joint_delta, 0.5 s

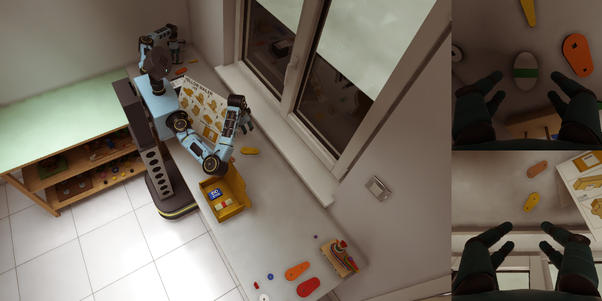R joints 98 86 -63 127 102 -106 -48, 372 -332 1053, 26 0 -97, 0 100 0, 43, tips 18 -29 131, 19 30 131, -19 29 131, -19 -30 131. L joints 98 81 -115 51 -78 77 -148, 377 685 815, 0 0 -100, -44 -90 0, 74, tips 18 45 131, 19 -45 131, -19 -45 131, -19 45 131. Torso joints 611. Base. Camera -155 -1098 2197, 27 49 -83, 88 -48 0

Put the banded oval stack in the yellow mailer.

R500499500499499500500499t500499500i500500500m500501500r500499500 L435467489454558455485501t500500500i500500500m500500500r500500500 B500500500
